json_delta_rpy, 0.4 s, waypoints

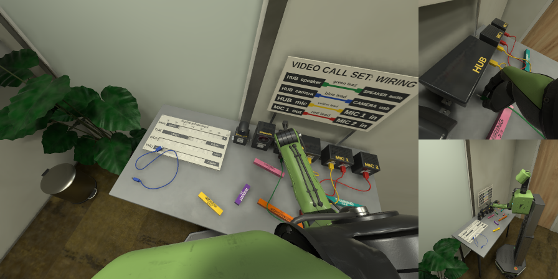R 431 -399 35, 28 14 -95, -42 -87 -25, 6, tips 14 36 124, 24 58 125, 6 58 125, -10 43 56. Base. Head -9 57. Camera 119 -11 761, 53 -8 -84, -15 -99 0

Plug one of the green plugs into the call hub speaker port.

{"arm": {"position": {"x": 2.7, "y": -1.9, "z": 0.7}, "rotation": {"roll": -0.3, "pitch": -0.1, "yaw": 0.0}, "grip": 0.00, "thumb": {"thumb_x": 2.0, "thumb_y": 14.7, "thumb_z": -5.1}, "index": {"index_x": -1.4, "index_y": -7.4, "index_z": -2.7}, "middle": {"middle_x": -0.2, "middle_y": -7.5, "middle_z": -3.5}, "ring": {"ring_x": 0.0, "ring_y": 0.1, "ring_z": 0.0}}, "head": {"pan": 0.1, "tilt": 0.0}}
